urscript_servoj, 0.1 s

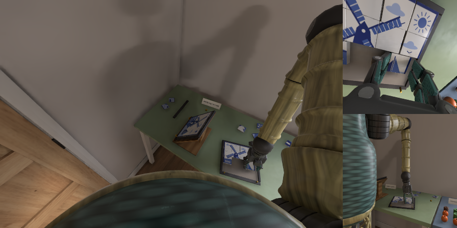R joints 114 31 -19 125 19 15 -30, 368 -521 35, -11 -14 -98, -39 -91 17, 56. Torso joints 819. Camera 129 -9 883, 63 -8 -77, -12 -99 0
servoj([1.9911, 0.5409, -0.3294, 2.1782, 0.3320, 0.2562, -0.5320])
rq_move(126)
set_torso([0.819])

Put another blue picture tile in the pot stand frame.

servoj([1.9833, 0.5194, -0.3439, 2.1737, 0.3716, 0.2547, -0.5533])
